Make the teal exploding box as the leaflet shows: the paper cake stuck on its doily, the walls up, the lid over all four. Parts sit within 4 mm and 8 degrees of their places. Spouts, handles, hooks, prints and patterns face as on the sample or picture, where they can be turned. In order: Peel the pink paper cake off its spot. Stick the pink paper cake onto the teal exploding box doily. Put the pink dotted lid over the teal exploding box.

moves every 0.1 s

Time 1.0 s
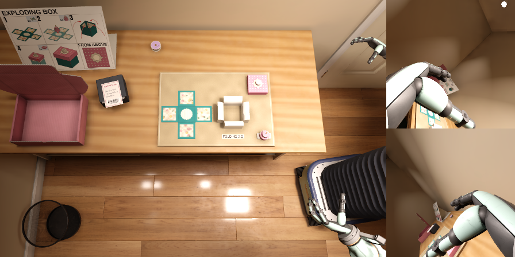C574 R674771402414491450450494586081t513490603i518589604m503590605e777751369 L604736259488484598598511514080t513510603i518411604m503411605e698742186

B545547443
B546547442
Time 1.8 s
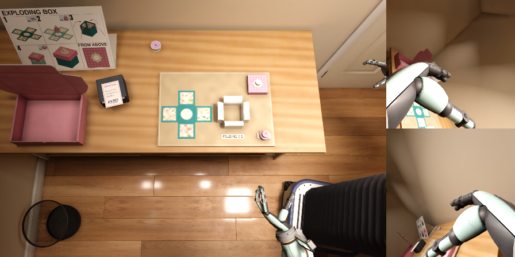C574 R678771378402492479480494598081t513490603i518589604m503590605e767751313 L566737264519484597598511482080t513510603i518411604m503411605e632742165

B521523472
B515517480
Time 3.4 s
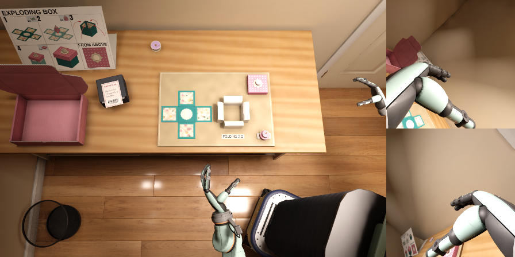C574 R662771360401491505506494600081t513490603i518589604m503590605e730751274 L525736278544484589590511458080t513510603i518411604m503411605e563742165

B553540460
B555541459
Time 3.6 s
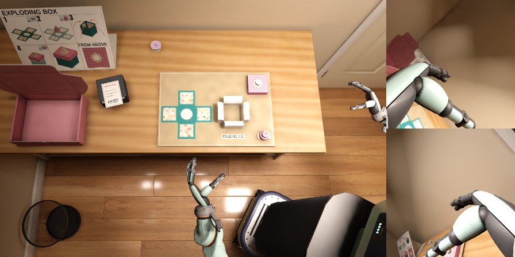C574 R655771355401491511512494599081t513490603i518589604m503590605e719751266 L513736283549484586587511452080t513510603i518411604m503411605e545742168

B556542458
B557542457
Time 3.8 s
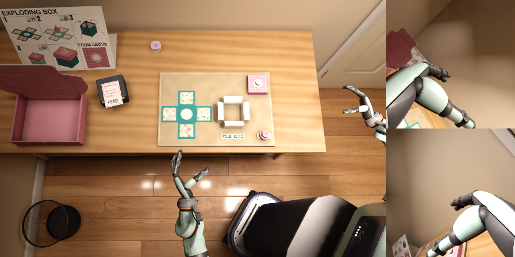C574 R648771352402491518519494598081t513490603i518589604m503590605e706751258 L502736289555484582584511446080t513510603i518411604m503411605e526742172

B557542457
B556542458
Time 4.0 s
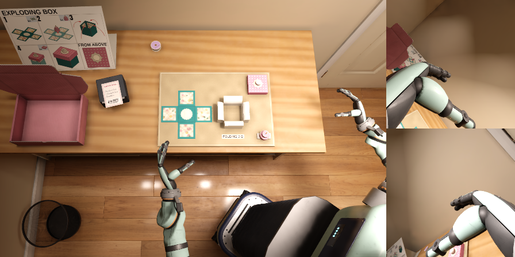C574 R641771349403491525525494597081t513490603i518589604m503590605e693751251 L491736296560484578580511441080t513510603i518411604m503411605e507742177

B555542459
B554540460
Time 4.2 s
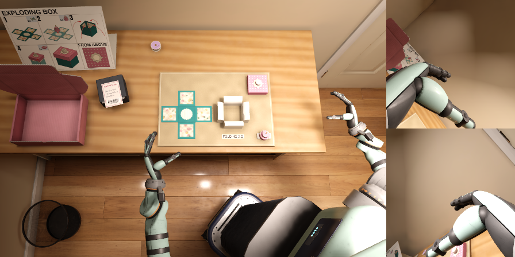C574 R634771346405491531531494595081t513490603i518589604m503590605e679751245 L481737303565484574576511436080t513510603i518411604m503411605e490742184

B552539461
B549537463
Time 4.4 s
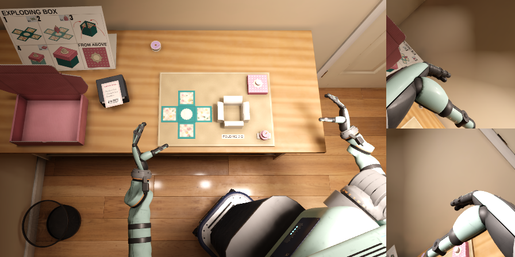C574 R629771344407491535536494593081t513490603i518589604m503590605e666751241 L474737308568484571573511433080t513510603i518411604m503411605e473742191

B547535465
B544533467
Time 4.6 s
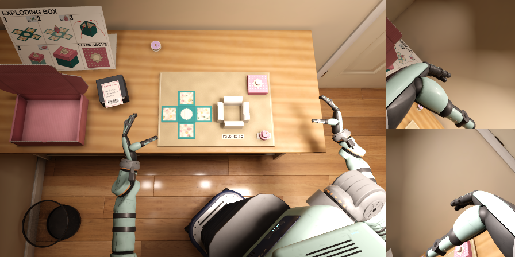C574 R623771343409491540541494591081t513490603i518589604m503590605e654751237 L466737315572484567569511429080t513510603i518411604m503411605e459742198

B540530470
B535527473
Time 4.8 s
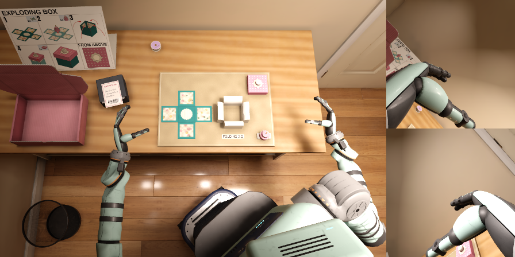C574 R616771342411492545546494589081t513490603i518589604m503590605e644751235 L458737324576484563565511425080t513510603i518411604m503411605e446742205

B531524476
B526520480
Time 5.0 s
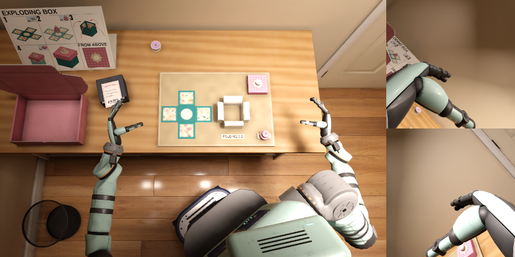C574 R612771341413491549549494587081t513490603i518589604m503590605e635751233 L453737329578484560562511422080t513510603i518411604m503411605e437742211

B521517484
B517513487
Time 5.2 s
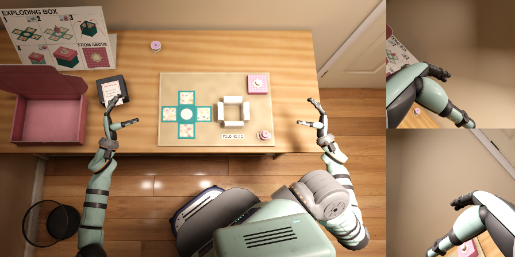C574 R609771341414491551551494586081t513490603i518589604m503590605e630751232 L450737332580484559560511421080t513510603i518411604m503411605e431742215

B512509491
B506505495
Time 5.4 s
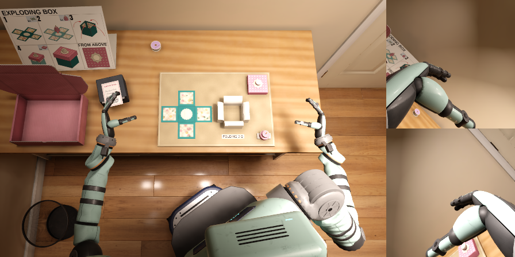C574 R608771341415492552552494585081t513490603i518589604m503590605e626751232 L449737334580484558559511420080t513510603i518411604m503411605e427742218

hold
hold
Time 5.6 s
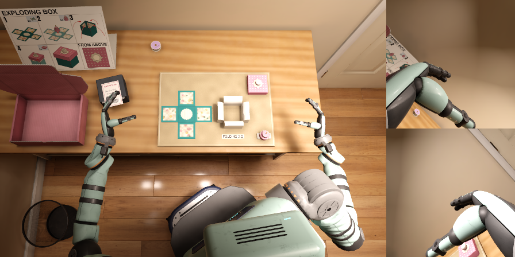C574 R608771341415491552552494585081t513490603i518589604m503590605e626751231 L449737334580484557559511420080t513510603i518411604m503411605e426742218

hold
hold
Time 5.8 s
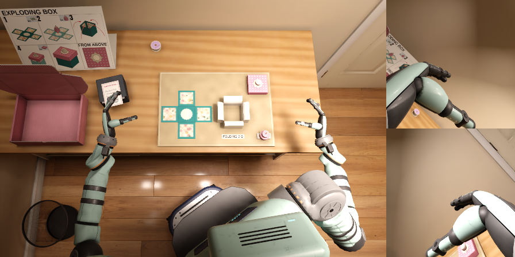C574 R609771340415491552552494585081t513490603i518589604m503590605e626751231 L450736334580484557559511420080t513510603i518411604m503411605e427742218

hold
hold
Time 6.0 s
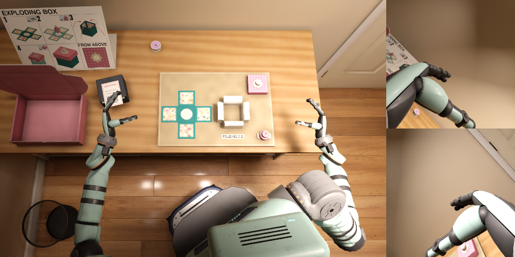C574 R609771340415491552552494585081t513490603i518589604m503590605e626751231 L450736334580484558559511420080t513510603i518411604m503411605e427742218

R497500499500498497500t500505501i500495501m500495500
R497502498501497494500t500510501i500490501m500489500
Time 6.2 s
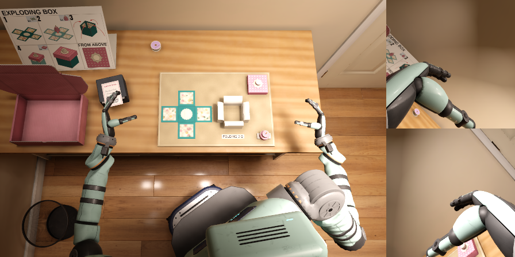C574 R608771340414494550550492586081t513492604i518586605m503587605e626751232 L449737334580484558559511420080t513510603i518411604m503411605e427742218

R495504498502495491500t500508501i500494501m500488500
R493506497502493488500t500505500i500496500m500495500
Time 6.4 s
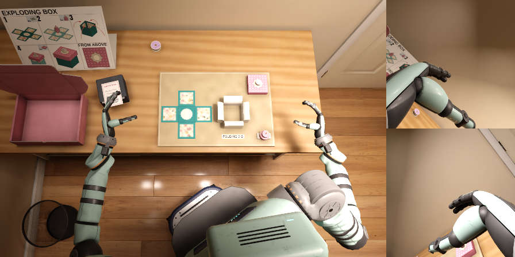C574 R607773340412498547547488587070t513498605i518581606m503580605e627751233 L450737334580484557559511420080t513510603i518411604m503411605e427742218

R492507497502491485500t500502500i500498500
R490507497502491484500t500510501i500493501m500498500
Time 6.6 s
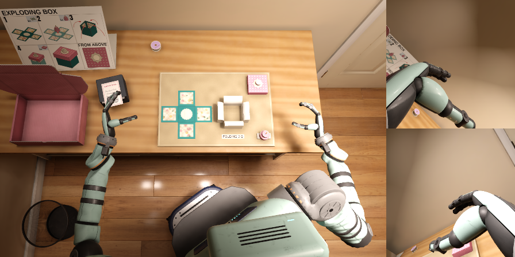C574 R605775339409510540538480591067t513500605i518579606m503579605e630749234 L450736334580484558559511420080t513510603i518411604m503411605e427742218

R489507497502491484500t500502500i500499500
R490507497502490484500t500506500i500497500
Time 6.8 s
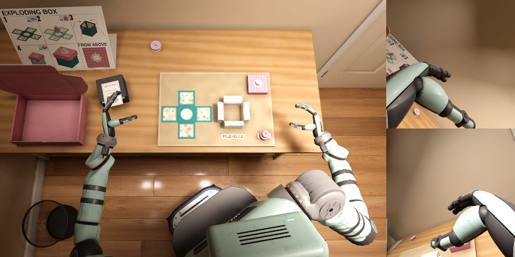C574 R602778338408521534528475592061t513504605i518577606m503577605e633747236 L450737334580484558559511420080t513510603i518411604m503411605e427742218

R490507496502490484500t501518499i500489500m500494500
R490508496502491484500t500501500i500501500m500499500
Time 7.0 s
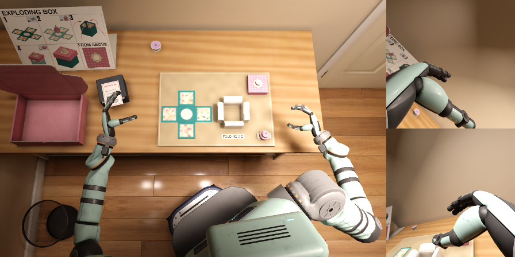C574 R600780337409531527518470594048t513513605i518571606m503574605e636745238 L450737334580484558559511420080t513510603i518411604m503411605e427742218

R490508497502491484500t500493499i500503499m500501500
R489508497502491484500
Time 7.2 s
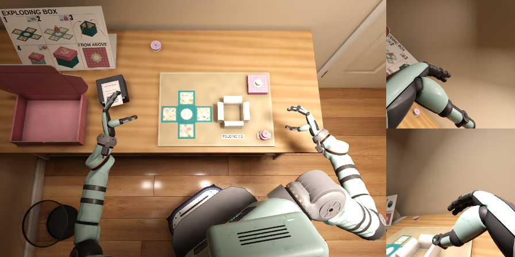C574 R598783337412542522508467594057t513506605i518575606m503576605e638743240 L450736334580484558559511420080t513510603i518411604m503411605e427742218

R489507497502491484500
R489507496502490484500i500501500
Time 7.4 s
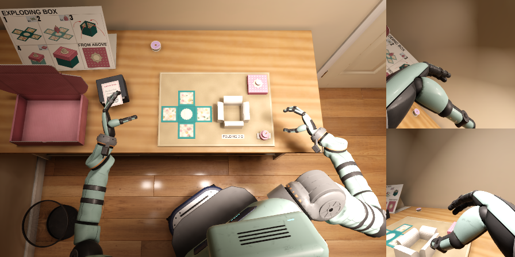C574 R595785336416552517497465594061t513502604i518576605m503576605e641741242 L450737334580484558559511420080t513510603i518411604m503411605e427742218

R490508496502490484500t500499500
R490509497502491484500e510489512
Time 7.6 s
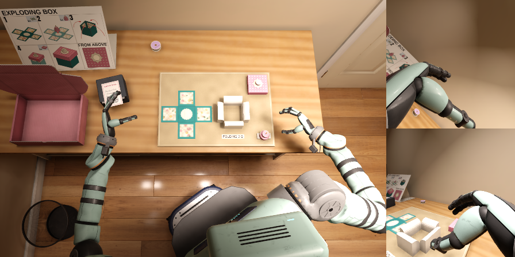C574 R593788335422562511486465593062t513502604i518577605m503576605e644738245 L450737334580484558559511420080t513510603i518411604m503411605e427742218

R490508497502491484500e510489513
R490508497502491484500
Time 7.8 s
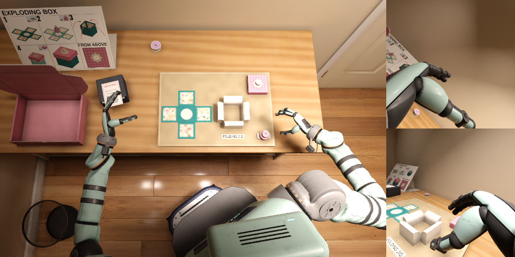C574 R591790334430571507475466591062t513502604i518577605m503576605e646736248 L450737334580484558559511420080t513510603i518411604m503411605e427742218

R490509496502491484500
R489509496502491484500
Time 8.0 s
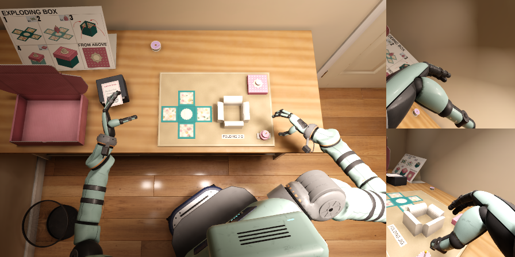C574 R589793334439579504465468588062t513502604i518577605m503576605e648733252 L450737334580484558559511420080t513510603i518411604m503411605e427742218

R490509497502491484500
R490510497502490484500
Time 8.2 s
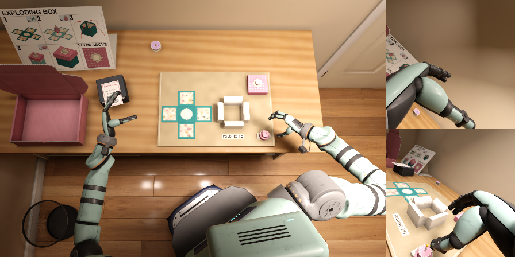C574 R588796333449586502455472584062t513502604i518577605m503576605e651729258 L450736334580484558559511420080t513510603i518411604m503411605e427742218

R490510497502490484500
R491511497502491484500
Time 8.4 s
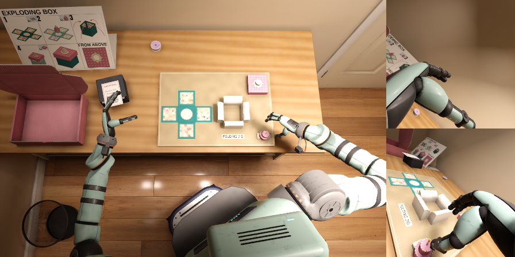C574 R586799332460592500445476580062t513502604i518577605m503576605e653723266 L450736334580484558559511420080t513510603i518411604m503411605e427742218

R491511497502491484500
R491512497501490485500
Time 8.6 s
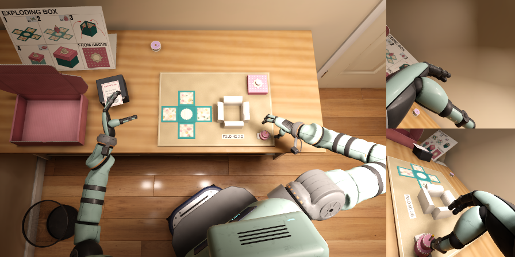C574 R584802332471596499437482576062t513502604i518577605m503576605e653716279 L450736334580484558559511420080t513510603i518411604m503411605e427742218

R492512497501490485500
R496511498502491484500
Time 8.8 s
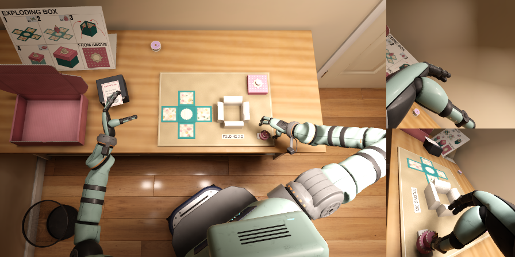C574 R583805332483598499430489570062t513502604i518577605m503576605e649709293 L450737334580484558559511420080t513510603i518411604m503411605e427742218

R501509499502493485500
R501508498501494488500
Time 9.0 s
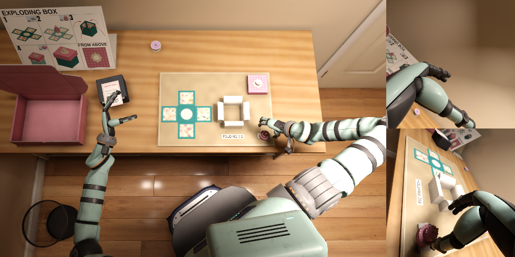C574 R583808332493600500426495567062t513502604i518577605m503576605e644705303 L449737334580484558559511420080t513510603i518411604m503411605e427742218

R500506497501495492500
R500503497500497495500
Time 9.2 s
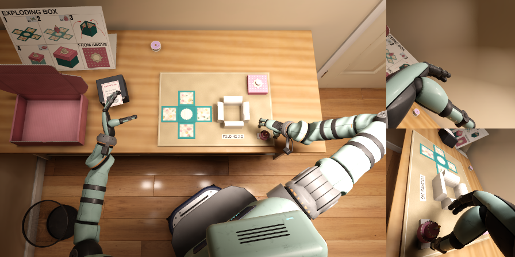C574 R583809332498600500424499564062t513502604i518577605m503576605e642705306 L450737334580484558559511420080t513510603i518411604m503411605e427742218

R500501498500498497500
hold
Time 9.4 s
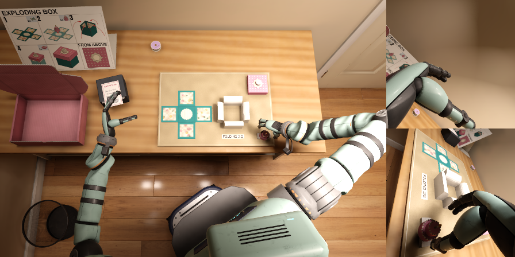C574 R584810332500600500423500564062t513502604i518577605m503576605e641705307 L450736334580484558559511420080t513510603i518411604m503411605e427742218

hold
hold
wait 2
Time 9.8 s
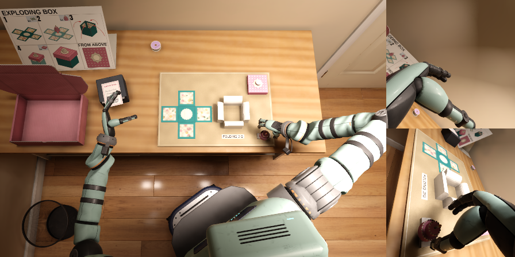C574 R583810332500600500423500564062t513502604i518577605m503576605e641705307 L450737334580484558559511420080t513510603i518411604m503411605e427742218

R500497498
R500497497
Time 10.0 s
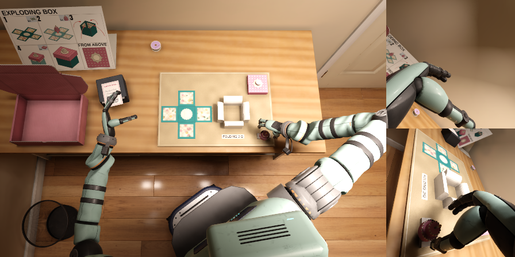C574 R584809332500600500423500564062t513502604i518577605m503576605e641705307 L450737334580484558559511420080t513510603i518411604m503411605e427742218

hold
R499498498
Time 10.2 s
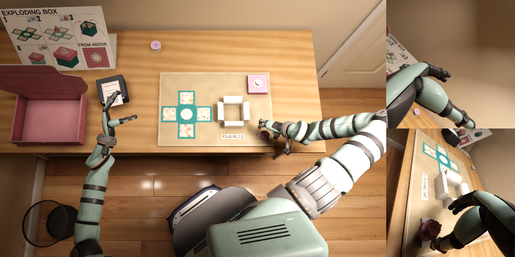C574 R583809331500600500423500564062t513502604i518577605m503576605e641704307 L450737334580484558559511420080t513510603i518411604m503411605e427742218

hold
hold
R500505499t500507500i500495500m500495500
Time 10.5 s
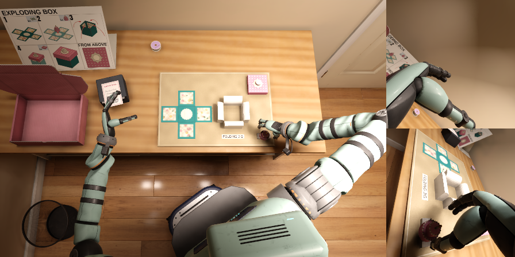C574 R583809331500600500423500564062t513502604i518577605m503576605e641704307 L450737334580484558559511420080t513510603i518411604m503411605e427742218

R500513498500501500500i500489500m500489500
R500517498t500506500m500493500
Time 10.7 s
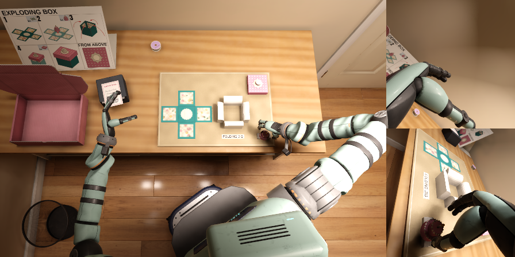C574 R583812331500600500423500564053t513506604i518572605m503572605e641708307 L450737334580484558559511420080t513510603i518411604m503411605e427742218

R500517499t500506500i500495500m500495500
R500513499t500505500i500498500m500497500
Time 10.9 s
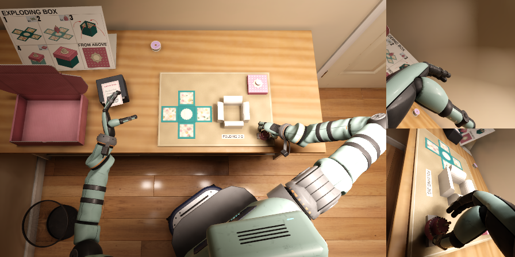C574 R583816331500600500423500564047t513508604i518567605m503568605e641712306 L450737334580484558559511420080t513510603i518411604m503411605e427742218

R500508498t500509499i500494499m500496499
R500504498t500501500i500499500m500499500
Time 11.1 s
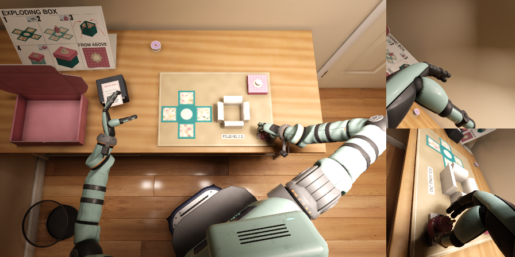C574 R583819331500600500423500564040t513513604i518565605m504566605e641714305 L450737334580484558559511420080t513510603i518411604m503411605e427742218

Rt500507500i500495500m500497500
Rt500498500i500502500m500501500
Rt500498500i500502500m500501500
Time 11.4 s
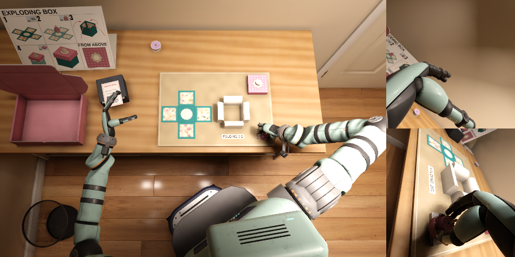C574 R583819331500600500423500564036t513515604i518563605m504565605e641715305 L450737334580484558559511420080t513510603i518411604m503411605e427742218

Rt500501500i500498500m500497500
Rt500504500i500496500m500495500
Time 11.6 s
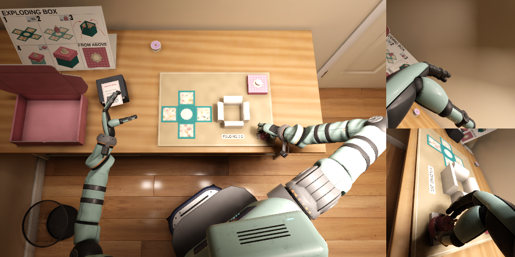C574 R583819331500600500423500564038t513514604i518564605m504565605e641715305 L450737334580484558559511420080t513510603i518411604m503411605e427742218

Ri500495500
Rt500504500i500495500m500495500
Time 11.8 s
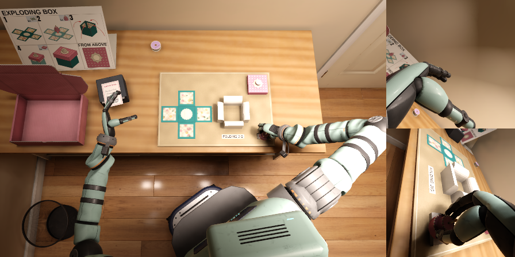C574 R583819331500600500423500564030t513518604i518560605m504560605e641715305 L450737334580484558559511420080t513510603i518411604m503411605e427742218

Ri500496500m500495500
Rt500503500i500496500m500495500
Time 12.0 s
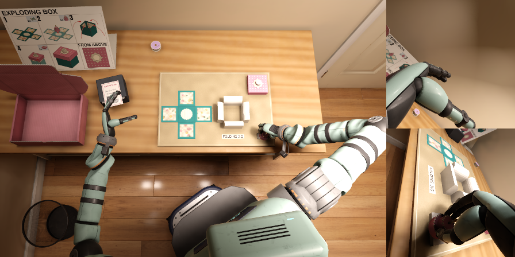C574 R583819331500600500423500564026t513519604i518557605m504557605e641715305 L450737334580484558559511420080t513510603i518411604m503411605e427742218

Rt500503500i500496500m500495500
Rt500499500i500495500m500501500
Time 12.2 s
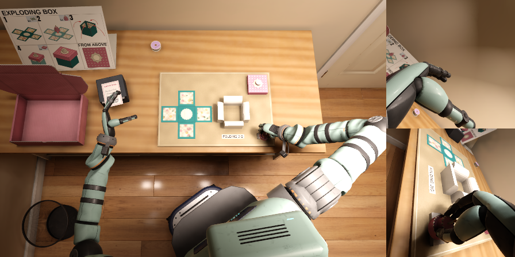C574 R583819331500600500423500564024t513519604i518555605m504556606e641715305 L450737334580484558559511420080t513510603i518411604m503411605e427742218

Rt499500500i500499500m500499500
Rt500505499i500498499m500498499
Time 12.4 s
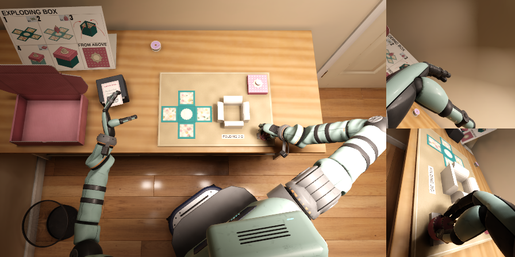C574 R583819331500600500423500564025t513518604i518555605m504556605e641715305 L450737334580484558559511420080t513510603i518411604m503411605e427742218

Rt501510498i500496499m500496499
Rt501508499i500497499m500498499
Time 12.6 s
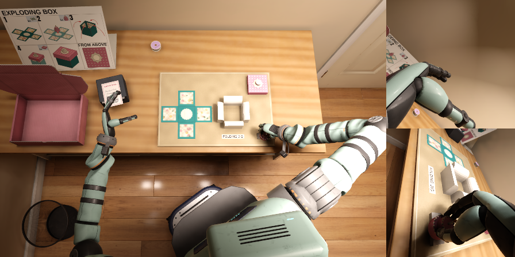C574 R583819331500600500423500564023t513520604i518555605m503556605e641715305 L450737334580484558559511420080t513510603i518411604m503411605e427742218

Rt501508499i500496499m500497499
hold
